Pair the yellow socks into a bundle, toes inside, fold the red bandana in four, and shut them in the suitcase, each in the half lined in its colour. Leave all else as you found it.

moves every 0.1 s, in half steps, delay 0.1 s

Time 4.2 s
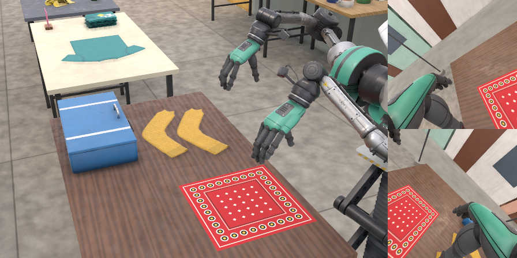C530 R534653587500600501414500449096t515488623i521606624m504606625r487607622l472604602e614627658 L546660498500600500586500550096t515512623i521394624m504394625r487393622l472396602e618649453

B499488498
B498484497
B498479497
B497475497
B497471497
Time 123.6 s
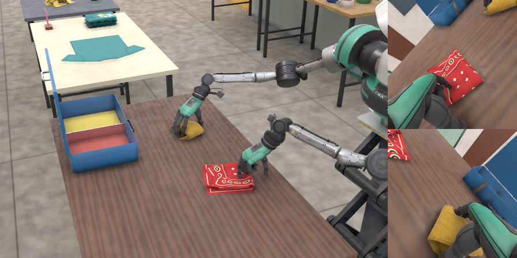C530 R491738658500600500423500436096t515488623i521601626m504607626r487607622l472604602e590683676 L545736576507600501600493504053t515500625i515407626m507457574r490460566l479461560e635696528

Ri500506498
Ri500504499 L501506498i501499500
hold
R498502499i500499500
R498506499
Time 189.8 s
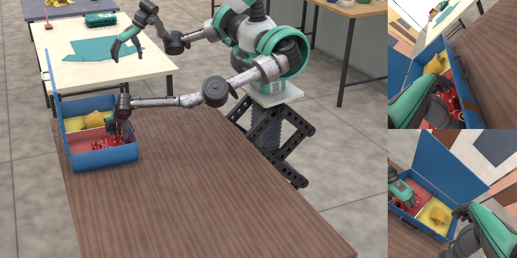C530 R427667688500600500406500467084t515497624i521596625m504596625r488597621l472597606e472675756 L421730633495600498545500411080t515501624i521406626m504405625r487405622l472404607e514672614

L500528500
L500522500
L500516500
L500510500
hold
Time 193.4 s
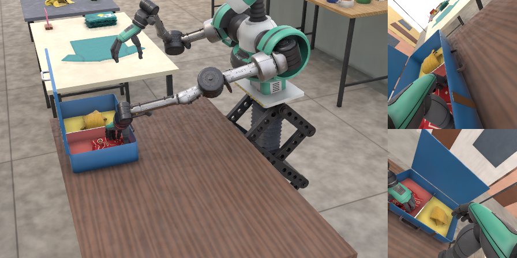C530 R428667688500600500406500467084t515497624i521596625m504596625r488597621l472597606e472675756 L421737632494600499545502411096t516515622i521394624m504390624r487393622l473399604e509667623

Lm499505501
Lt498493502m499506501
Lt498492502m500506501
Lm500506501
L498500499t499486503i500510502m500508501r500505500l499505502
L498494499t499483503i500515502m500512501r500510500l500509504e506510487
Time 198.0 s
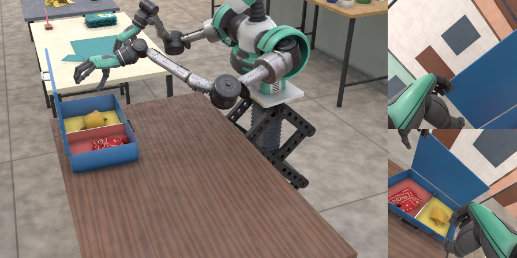C530 R427667688500600500406500467036t515521624i521572625m504572625r488573621l472575609e472675756 L400658608446582482579557524064t515493624i521413626m504414625r487413622l473411609e521663594

Ri500501500m500500501 L409464453495494524500
Rm500501500 L412476461496496517500
L424500471496498510500
L440520480498500506500
L468538488
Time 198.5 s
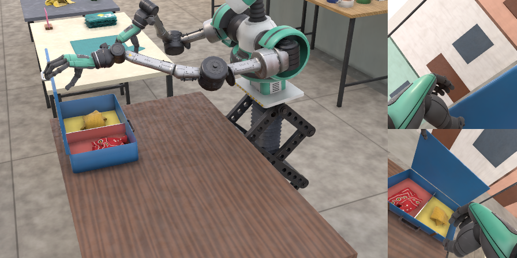C530 R427667688500600500406500467035t515522624i521572625m504572625r488573621l472575609e472675756 L377653598435573477568569524064t515493624i521413626m504414625r487413622l473411609e509650613

L497548497e503518497
L526550507e524554444
L552540516501498498500e541568419
L571528525
L586526535501500496500
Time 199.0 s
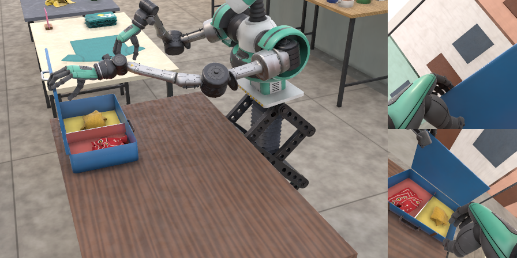C530 R427668687500600500406500467035t515522624i521572625m504572625r488573621l472575609e472675756 L383662600435572477568569524064t515493624i521413626m504414625r487412622l473411609e513658607

L594530539
L594542542l500501500
R498500496 L588554539501500498500l500501500e559552456
R494504489501500498500e497492497 L582562537e557548465
R483506474501500496500e489480491 L577566533500500500500e553546472
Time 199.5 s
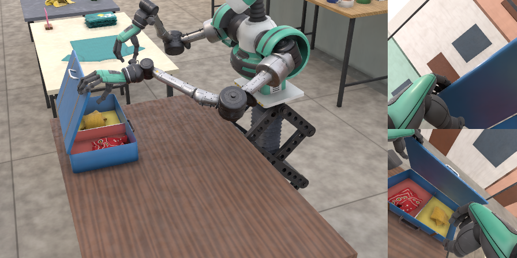C530 R427668687500600500406500467035t515522624i521572625m504572625r488573621l472575609e472674755 L407673610435573477569569524064t515493624i521413626m504414625r487413622l473411609e529675590

R467514450502500494500e483474467 L567568529499500502500
R451518426502500491500e480474438 L556562524499500504500
R441522406504500490500 L542554518499500504500
R436524400504500490500 L532546512
R438524401504500493500 L522530508499500502500
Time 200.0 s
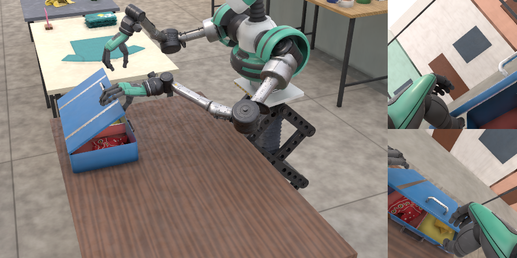C530 R417672671508600502406508467035t515522624i521572625m504572625r488573621l472575609e468669744 L419687616433570476566571523065t515493624i521413626m504414625r487413622l473411609e538684587

R444528412504500493500 L515518505
R460538433502500494500
R476548458 L502502501
R492554482
R501552496 L499500502
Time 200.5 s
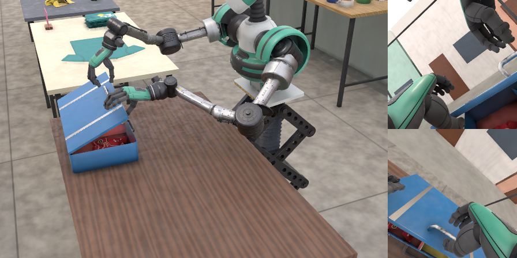C530 R407683654514599505407515467035t515522624i521572625m504572625r488573621l472575609e468663724 L422690616433570476566571523065t515493624i521413626m504414625r487413622l473411609e541687587

R506540502
R504526501
hold
Lt501499500
hold
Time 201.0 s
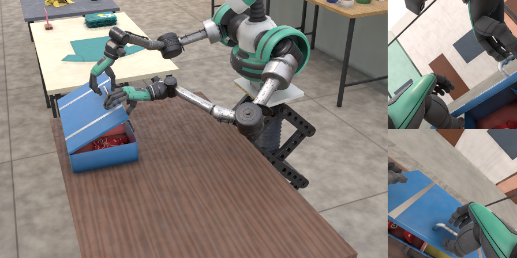C530 R408689654513599505407514467035t515522624i521572625m504572625r488573621l472575609e468667726 L422690616433570476566571523065t515493624i521413626m504414625r487413622l473411609e541687587

hold
Rt500505500i500496500m500496500r500496500l500496500
Rm500495500l500495500
Rt500505500i500496500r500495500l500495500
Rt500505500i500496500m500495500r500496500l500495500 Lt500498500
Rt500504500i500496500m500495500r500496500l500495500
Rt500504500i500496500m500495500r500496500l500495500
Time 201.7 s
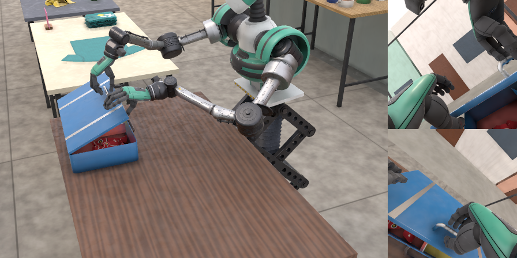C530 R408689654513599505407514467023t515528624i521566625m504566625r488567621l472568609e468667726 L422690616433570476566571523065t515493624i521413626m504414625r487413622l473411609e541687587

Rt500504500i500496500m500495500r500496500l500494500
Rt500504500i500496500m500495500r500496500l500494500
Rt500504500i500496500m500495500r500496500l500494500
Rt500505500i500495500m500495500r500496500l500494500
Rt500505500i500495500m500498500r500496500l500494500
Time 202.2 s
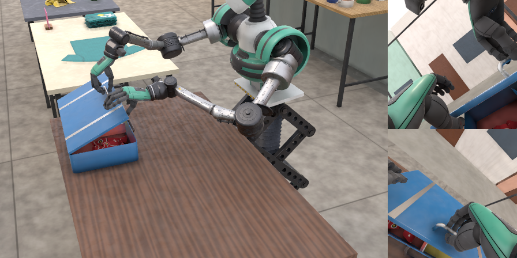C530 R408689654513599505407514467010t515534624i521560625m504559625r488561621l472559609e468667726 L422690616433570476566571523065t515493624i521413626m504414625r487413622l473411609e541687587

Rt500505500i500495500m500500499r500495500l500495500
Rt500503499i500499499m500498499r500494500l500498500
Rt501510496i500496498m500495498r500498500
Rt502517493i499492496m501493498r500497499
Rt502521492i499490497r500496498
hold
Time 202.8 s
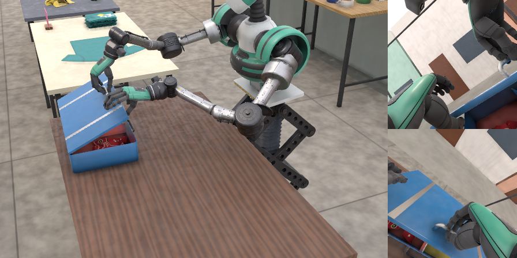C530 R408689654513599505407514467005t515537624i521557625m504557625r487557622l472554609e468667726 L422690616433570476566571523065t515493624i521413626m504414625r487413622l473411609e541687587

Rt502519493
Rm500494497
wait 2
L509500502
L520502507
R502500501 L545494515t501499501
R504504501499500502500 L568482519t500501500e534500479
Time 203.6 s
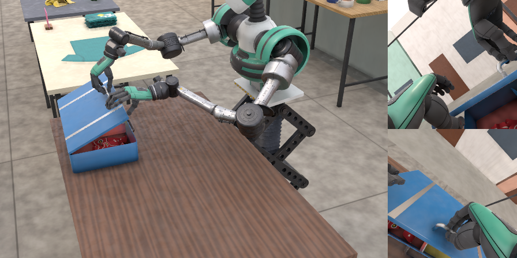C530 R408689654513599505407514467005t515537624i521557625m504557625r487557622l472554609e468667726 L426690618433570476566571523063t515492624i521413626m504414625r487413622l473411609e544687586

R512518505498500509500 L586470511502500494500e543488466
R521536510494502516500 L596466493506500487500e549476455
R529554512492502525500 L600470467509500474500e559464448
R529562512489500528500 L597474449512500465500e566450446
R525560511491500526500 L583478447510500467500e560446452
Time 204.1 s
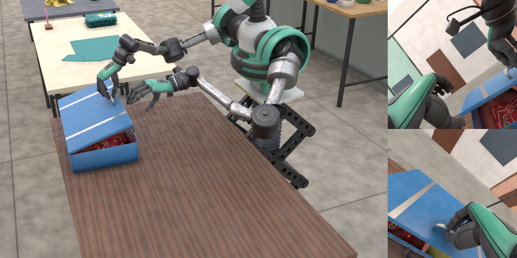C530 R413698656498600499406498466005t515537624i521556625m504557625r487556622l472554609e472679737 L449683614443580481576560527065t515493624i521413626m504414625r487413622l473411609e557681575

R519554509492500522500 L566484457508500472500
R513542506494500516500 L539494473506500481500
R507528504495500512500t501520492m500496498r501497499 L516496488
R503518503
R502512501499502504500 L500498500
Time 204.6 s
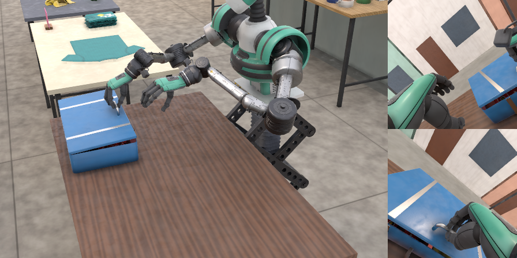C530 R416707657485599494407484467005t515537624i521556625m504557625r487556621l472554609e476686744 L459682608455588484583548529065t515493624i521413626m504414625r487413622l472411609e564675570

R502508501499502504500
R502508501
R502508501497500503500
R500508500 L500500500
R500508500497500503500
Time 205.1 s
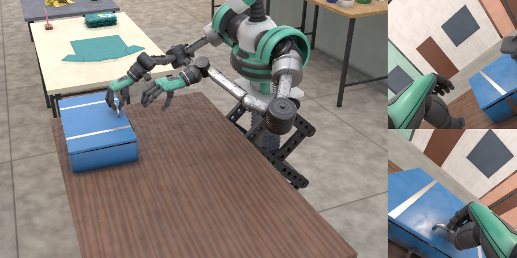C530 R416709657482598493408480467005t515537624i521556625m504557625r488556622l472554609e477688746 L459681608455588484583548529065t515493624i521413626m504414625r487413622l472411609e564675570

R500506500
R502508501499500504500
R502508501
R502510501500500503500
R502514501499500502500
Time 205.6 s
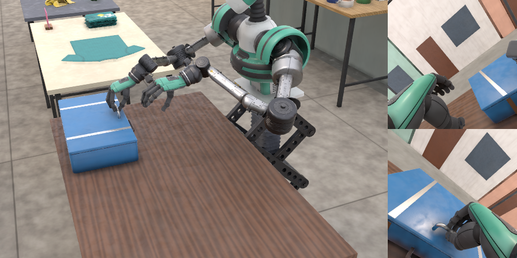C530 R416710657478597492408477467004t515537624i521556625m504557625r488556622l472554609e478689747 L459681608455588484583548529065t515493624i521413626m504414625r487413622l472411609e564674570

hold
R500514500500502500500
Rt501517493i500491496m500495499r501494498
R500502500t501514494r501493497l501498499
Rt501514495
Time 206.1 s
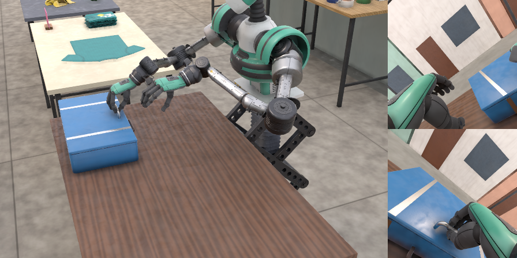C530 R416712658477597493408476468000t515542623i521554624m504555624r488557622l472554609e479690748 L459681608455588484583548529065t515493624i521413626m504414625r487413622l472411609e564675570

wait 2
Rt501507498i499497499m500499500r500497499l500499500
Rt500500499i500501500m500501500r500500501l500501500
Rt500499500r500501500
Rt500499500i500502500m500502500r500502500l500502500
Rt500498500i500502500m500503500r500503499l500502500
Rt500498500i500503500m500503500l500503500
Rt500490500i500509500m500510500r500508500l500513500
Rt500485501i500514501m500512500r500512500l501519500
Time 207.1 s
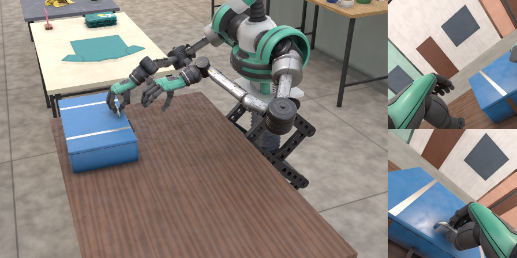C530 R416712658477597492408476468004t515539623i521557624m504557625r488560621l472556609e479690748 L459681608455588484583548529065t515493624i521413626m504414625r487413622l472411609e564674570

Rt500486501m500512500r500510500l500513500
Rt500491501r500507500l500508500
Rm500504500l500502500
Rt500498500i500501500
hold
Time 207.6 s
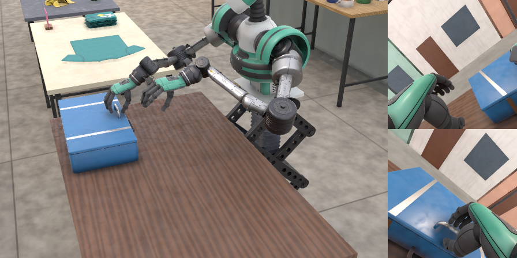C530 R416712658477597492408476468035t515522624i521571625m504572625r488573622l472574609e479690748 L459681608455588484583548529065t515493624i521413626m504414625r487413622l472411609e564674570

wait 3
R504484501t500494500i500506500m500506500r500506500l500506500e493490505
R507466504t500488500i500512500m500511500r500511500l501509500
R512442513t500487500i500513500m500512500r500512500l500513500
R516428527
R519424551
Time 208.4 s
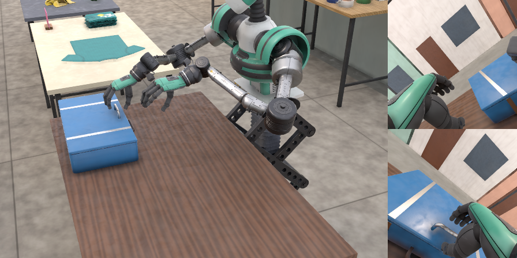C530 R418706658477597492408476468055t515512624i521582625m504582625r488582622l473584609e477688749 L459681608455588484583548529065t515493624i521413626m504414625r487413622l472411609e564675570

R521432574
R522442593
R523446602e515472590
R521450601
R521456592
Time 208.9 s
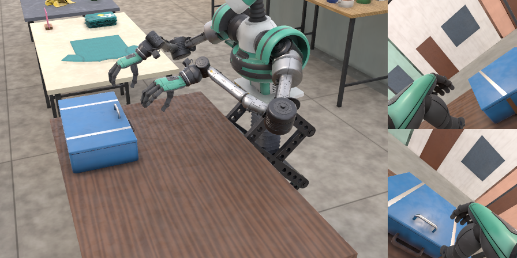C530 R423689677477597492409475468062t515508624i521585625m504585625r488586622l472588609e478682764 L459681608455588484583548529065t515493624i521413626m504414625r487413622l472411609e564675570

R515466571
R509478548
R504488522
hold
hold
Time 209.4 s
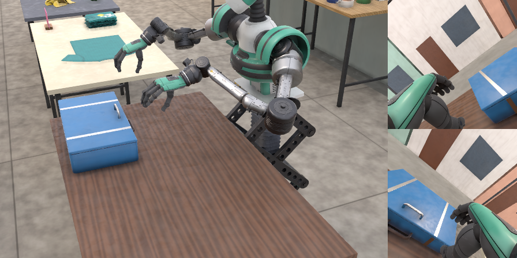C530 R426681692477597492409476468062t515508624i521586625m504585625r488586622l472588609e483677778 L459681608455588484583548529065t515493624i521413626m504414625r487413622l472411609e564675570

hold
hold
hold
R499502502
hold
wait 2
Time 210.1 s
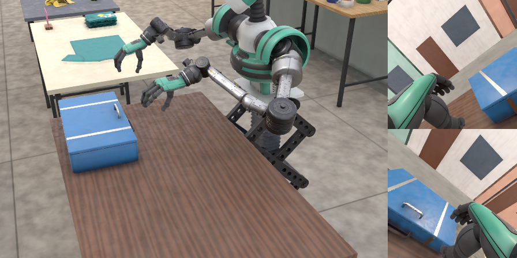C530 R426682692477597492408476468062t515508624i521586625m504585625r488586622l472588609e483677778 L459681608455588484583548529065t515493624i521413626m504414625r487413622l472411609e564675570

hold
hold
hold
hold
hold
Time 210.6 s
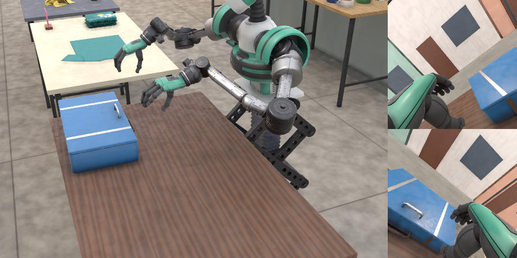C530 R426682692477597492408476468062t515508624i521586625m504585625r488586622l472588609e483677778 L459681608455588484583548529065t515493624i521413626m504414625r487413622l472411609e564675570

hold
hold
hold
hold
hold
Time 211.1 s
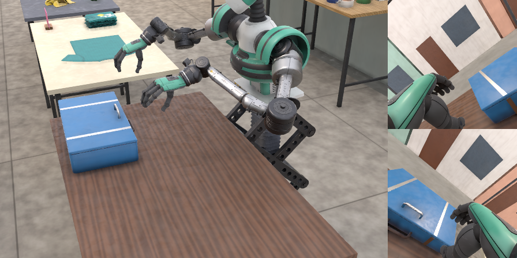C530 R426682692477597492408476468062t515508624i521586625m504585625r488586622l472588609e483677778 L459681608455588484583548529065t515493624i521413626m504414625r487413622l472411609e564675570

done
